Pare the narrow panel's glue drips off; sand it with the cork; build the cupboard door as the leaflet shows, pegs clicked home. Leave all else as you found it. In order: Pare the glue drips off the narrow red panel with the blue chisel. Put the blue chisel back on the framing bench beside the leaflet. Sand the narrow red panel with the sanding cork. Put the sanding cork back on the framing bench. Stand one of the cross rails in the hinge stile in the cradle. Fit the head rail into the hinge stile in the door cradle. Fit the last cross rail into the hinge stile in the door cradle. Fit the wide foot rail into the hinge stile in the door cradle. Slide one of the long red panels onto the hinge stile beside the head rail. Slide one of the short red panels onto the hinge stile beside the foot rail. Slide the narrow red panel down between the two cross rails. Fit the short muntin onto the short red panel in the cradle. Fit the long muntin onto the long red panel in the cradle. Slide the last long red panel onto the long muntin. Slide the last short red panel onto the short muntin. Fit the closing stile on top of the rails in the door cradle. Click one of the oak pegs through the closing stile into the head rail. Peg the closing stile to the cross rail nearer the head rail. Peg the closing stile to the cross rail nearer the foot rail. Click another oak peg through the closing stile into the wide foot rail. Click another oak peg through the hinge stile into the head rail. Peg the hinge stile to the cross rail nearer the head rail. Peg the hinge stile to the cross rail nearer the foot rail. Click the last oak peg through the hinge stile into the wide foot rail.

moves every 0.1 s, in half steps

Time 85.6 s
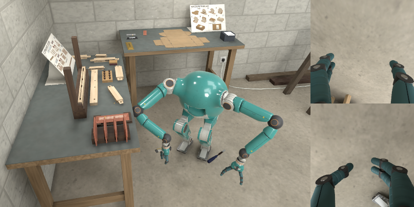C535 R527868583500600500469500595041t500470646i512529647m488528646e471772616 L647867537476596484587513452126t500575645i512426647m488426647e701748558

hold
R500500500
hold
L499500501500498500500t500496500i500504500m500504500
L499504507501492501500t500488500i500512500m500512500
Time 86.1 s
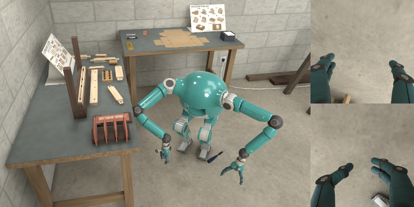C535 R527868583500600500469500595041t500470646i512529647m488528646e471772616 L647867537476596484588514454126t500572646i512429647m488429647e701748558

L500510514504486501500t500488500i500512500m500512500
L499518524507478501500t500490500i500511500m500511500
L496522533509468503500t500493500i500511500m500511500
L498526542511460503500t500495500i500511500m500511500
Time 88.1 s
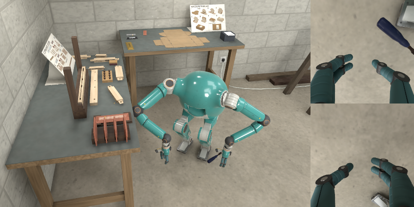C535 R527868583500600500469500595041t500470646i512529647m488528646e471772616 L644883590492599494523508597045t500532645i512470647m488470647e711785609

L495494551506450497500
L497490552507450498500
L497490552507448498500
L497488552506448497500
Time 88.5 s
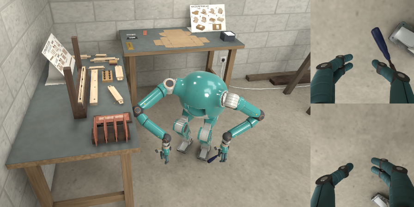C535 R527868583500600500469500595041t500470646i512529647m488528646e471772616 L643881602495600497484502599045t500532645i512470647m488470647e708787628

L498486551504448496500e479494585
L497482552503450497500
L497482550503452497500
L498482542503458497500
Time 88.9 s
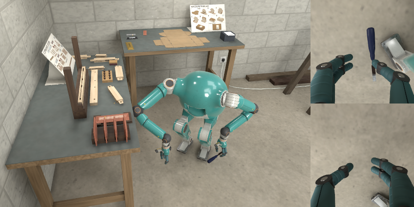C535 R527868583500600500469500595041t500470646i512529647m488528646e471772616 L642877613498600498448500586045t500532645i512470647m488470647e702785647

L498484537503464497500
L498488525503474497500
L500492517501484499500
L500496508500492500500
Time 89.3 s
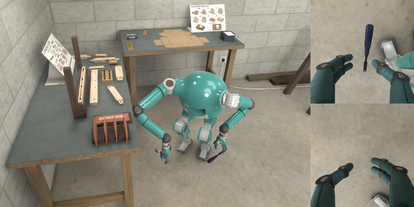C535 R527868583500600500469500595041t500470646i512529647m488528646e471772616 L642875619499600500434500575045t500532645i512470647m488470647e697782657

hold
hold
hold
L483504497501502499500
L466508492501504499500
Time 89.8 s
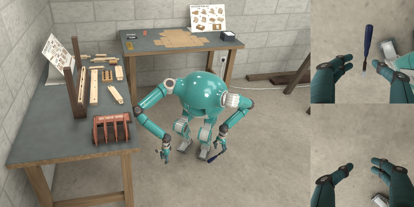C535 R527868583500600500469500595041t500470646i512529647m488528646e471772616 L640875618500600500434500575045t500532645i512470647m488470647e696783658

L459510491500504500500e474542486
L463508492500504500500
L480504495
hold
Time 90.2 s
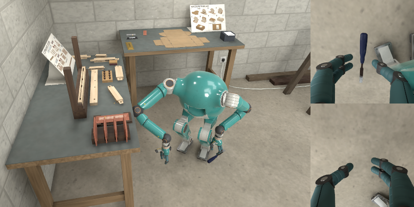C535 R527868583500600500469500595041t500470646i512529647m488528646e471772616 L633877617500600500436500577045t500532645i512470647m488470647e692790656

hold
L496514499
L493528499
L491534497
